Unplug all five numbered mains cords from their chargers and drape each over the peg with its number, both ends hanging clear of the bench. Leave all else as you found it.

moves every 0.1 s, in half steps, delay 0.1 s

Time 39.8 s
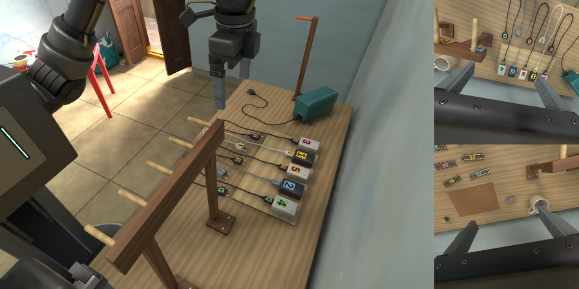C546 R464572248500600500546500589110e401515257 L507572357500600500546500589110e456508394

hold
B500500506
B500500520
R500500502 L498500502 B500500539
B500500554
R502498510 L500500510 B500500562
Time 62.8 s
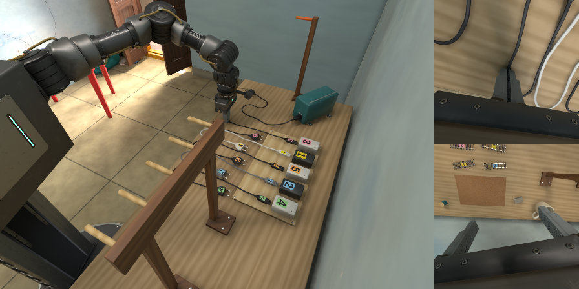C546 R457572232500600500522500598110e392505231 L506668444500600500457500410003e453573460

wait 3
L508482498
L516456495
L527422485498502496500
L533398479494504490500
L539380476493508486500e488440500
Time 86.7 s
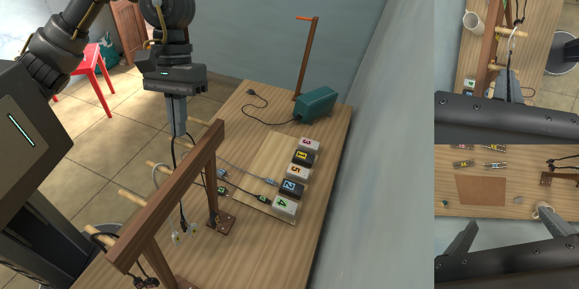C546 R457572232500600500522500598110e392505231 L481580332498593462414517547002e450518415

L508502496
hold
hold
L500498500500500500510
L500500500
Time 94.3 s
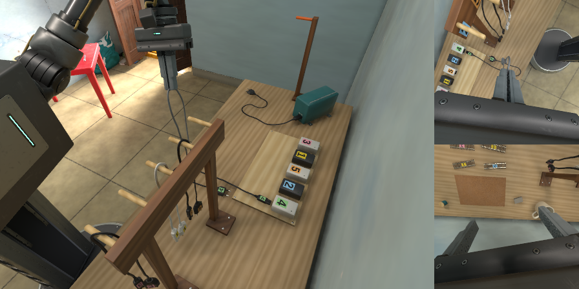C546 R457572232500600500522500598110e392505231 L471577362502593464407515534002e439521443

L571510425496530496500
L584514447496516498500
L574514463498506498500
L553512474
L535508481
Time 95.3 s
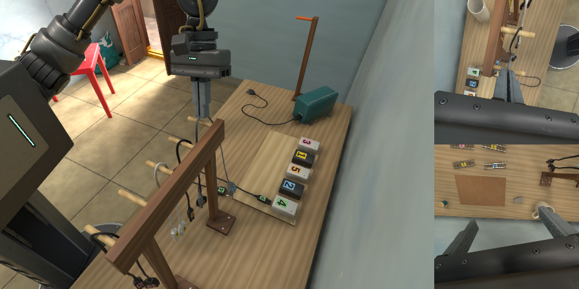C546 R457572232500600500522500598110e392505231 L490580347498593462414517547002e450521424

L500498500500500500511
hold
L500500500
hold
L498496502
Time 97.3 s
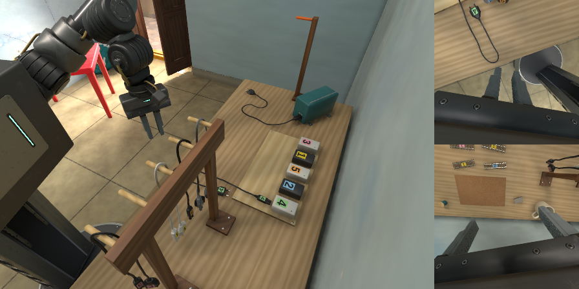C546 R457572232500600500522500598110e392505231 L455617369506599489415499448020e449529438

L508628504512444510500e568572439
L508618504510452508500e560578450
L506602502508462506500e548572460
L504578502506474504500e533556471
L502552502502484502500e519538483
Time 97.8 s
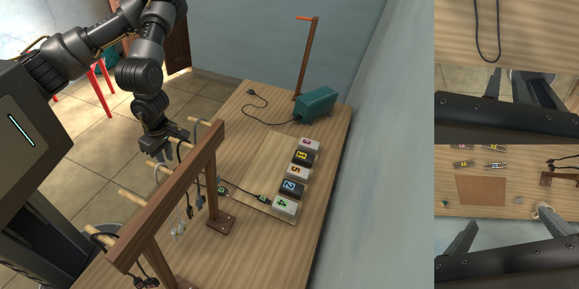C546 R457572232500600500522500598110e392505231 L457648370500600500445500417020e467549422

L500524502e506518492
L500508500500498500500e502506498
Le500502498
hold
hold
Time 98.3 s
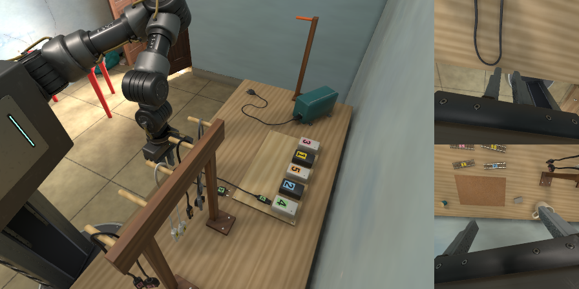C546 R457572232500600500522500598110e392505231 L457651370500600500447500415020e468551421

L514508513500496500500
L529520527500492500500
L550536546500486500500
L564548557500482498500
L562558554500482498500
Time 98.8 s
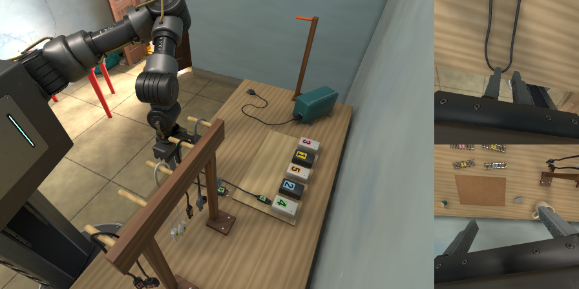C546 R457572232500600500522500598110e392505231 L466657377500600500455500411020e467557430

L546558542500486498500
L527550523
L512538508e504544512
L502522502500500500500
hold
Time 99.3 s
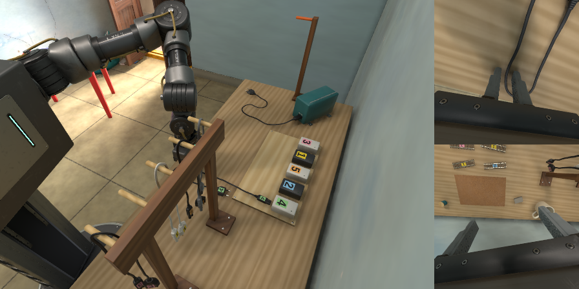C546 R457572232500600500522500598110e392505231 L473668383500600500460500408020e467568435

hold
L500502500500500500480
hold
hold
hold
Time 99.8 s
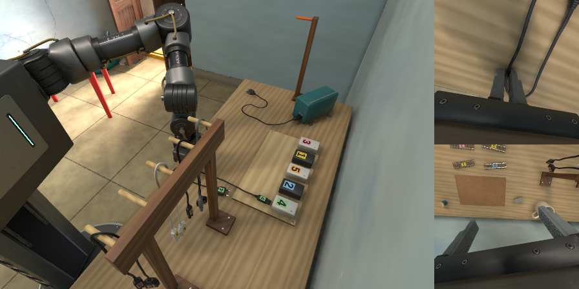C546 R457572232500600500522500598110e392505231 L473668383500600500460500408002e467568435

hold
hold
L500480500
L502456500
L502420498498502494500
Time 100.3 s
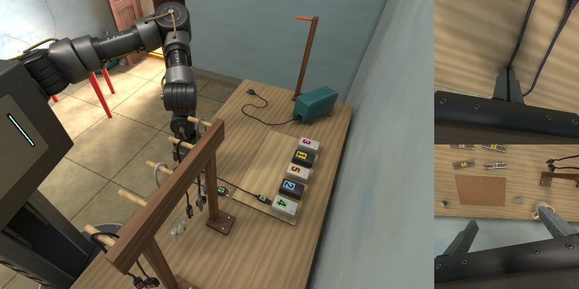C546 R457572232500600500522500598110e392505231 L473665383500600500460500408002e467565436

L502394496496506490500
L502374496493516486500
L504366498491526484500e448418542
L504364500489532482500e440424550
L504364498487536479500e434436555
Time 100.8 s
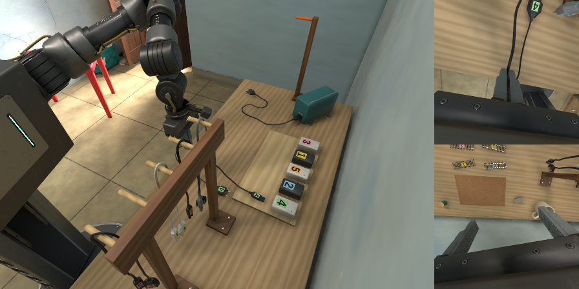C546 R457572232500600500522500598110e392505231 L474634383512599492446500416002e456547445

L504366498485540479500e430450559
L502366496485544481500e432462555
L500366492487546485500e438464544
L499368484490548488500
L489374468496550492500
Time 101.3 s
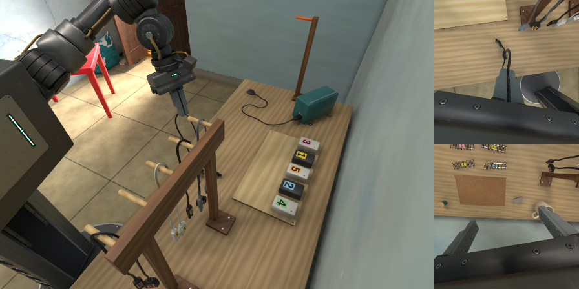C546 R457572232500600500522500598110e392505231 L474601381520594474419501442002e440536457

L480380447500552494500
L467400421502552494500e494434446
L456424400502552494500e503436432
L446452388502552492500e513446424
L443472382500550492500e521458419
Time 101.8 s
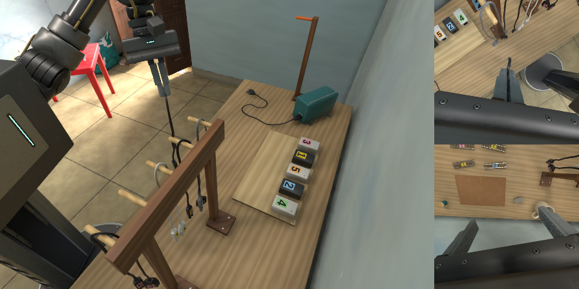C546 R457572232500600500522500598110e392505231 L465578361513594468402507483002e439521444

L441490380498548494500e525468415
L439498375498548494500e526474407
L441500376498546494500e524478403
L443502376498544494500e522480395
L455502372496540494500e520484389
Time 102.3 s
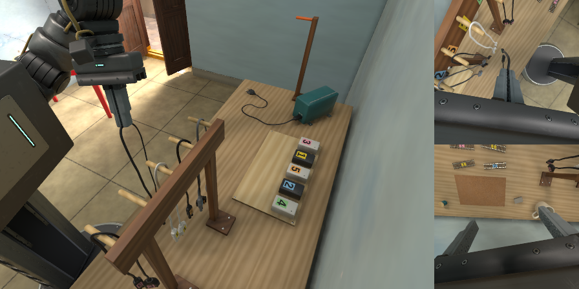C546 R457572232500600500522500598110e392505231 L450576331504593465404513523002e444514420

L477504373496538494500e519490387
L520506387496534496500e520502397
L562510410496526496500e519514417
L581512435496514498500
L578514457
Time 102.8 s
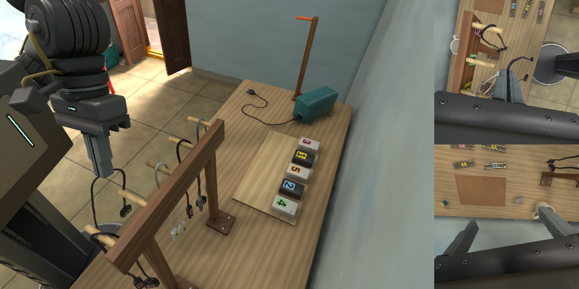C546 R457573232500600500522500598110e392505231 L456578305498593463414517547002e448514396

L559510472
L541508482
L522504491
hold
hold
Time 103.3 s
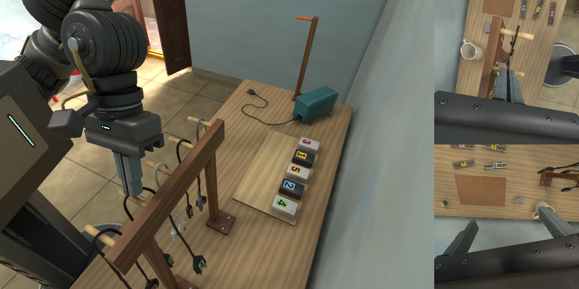C546 R457572232500600500522500598110e392505231 L465580300498592462413518547002e450517390

hold
hold
L500500500500500500510
hold
L500500500
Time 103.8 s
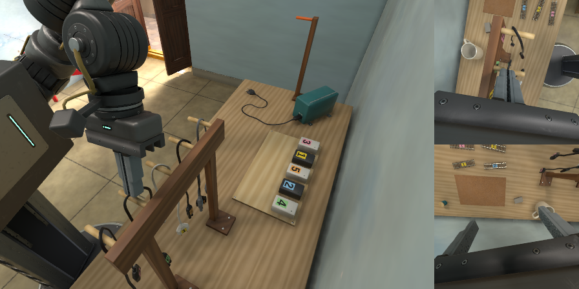C546 R457572232500600500522500598110e392505231 L465580301498592462413518547012e450517390

hold
hold
L498490506
L495478516500500500540
L488468542500500500540
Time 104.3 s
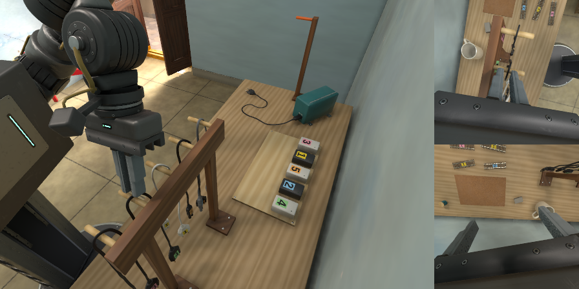C546 R457572232500600500522500598110e392505231 L465578302498592462413518547027e449516392

L479470571500500500540
L472474597500500500539
L468482613
L463484617
L463486617
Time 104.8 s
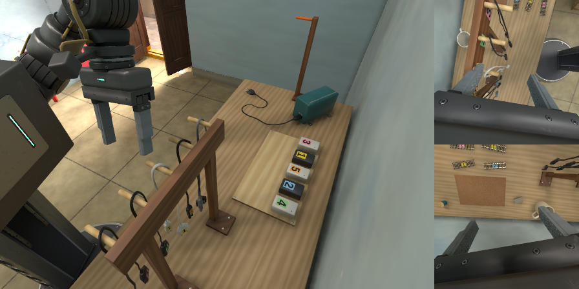C546 R457572232500600500522500598110e392505231 L458572325499592462413518547080e446514415

L466486607e464504605
L468488599e462506595
L475492579e467506573
L484494555
L491496530
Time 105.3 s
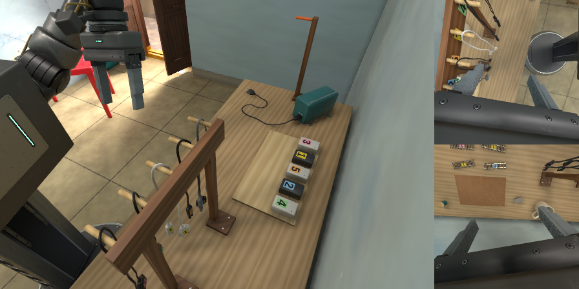C546 R457572232500600500522500598110e392505231 L451570347499592461413518547080e438516437

hold
hold
hold
hold
hold
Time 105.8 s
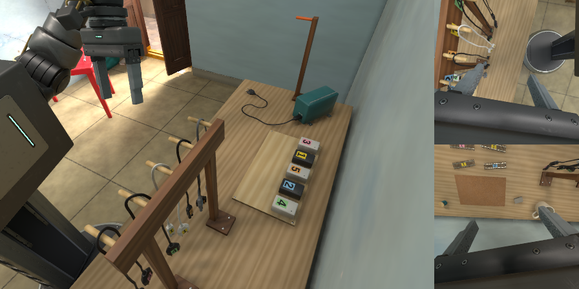C546 R457572232500600500522500598110e392505231 L451569348498592462413518547080e438516438

hold
hold
hold
L500500500
hold
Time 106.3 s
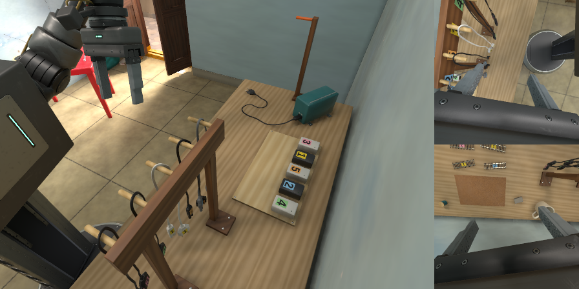C546 R457572232500600500522500598110e392505231 L451569348498592462413518547080e438516438

hold
hold
hold
hold
hold
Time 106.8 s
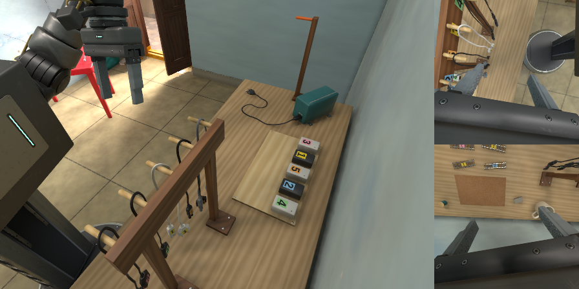C546 R457572232500600500522500598110e392505231 L451569348498592462413518547080e438516438

hold
hold
hold
hold
hold
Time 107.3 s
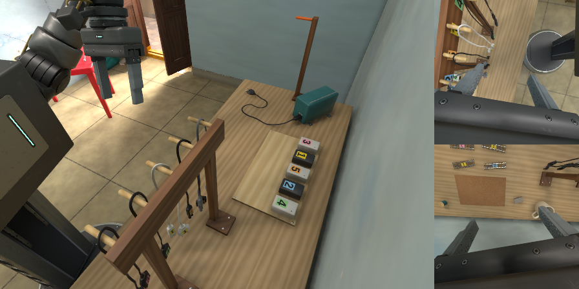C546 R457572232500600500522500598110e392505231 L451569348498592462413518547080e438516438

hold
hold
hold
hold
hold
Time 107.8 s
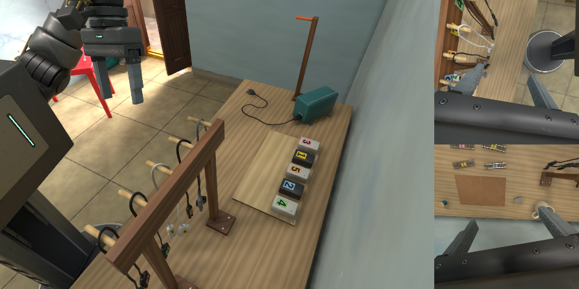C546 R457572232500600500522500598110e392505231 L451569348498592462413518547080e438516438

hold
hold
hold
hold
hold
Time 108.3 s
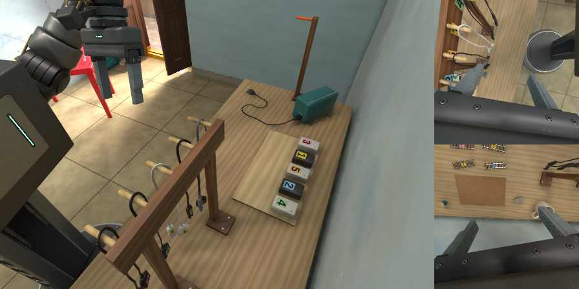C546 R457572232500600500522500598110e392505231 L451569348498592462413518547080e438516438

done
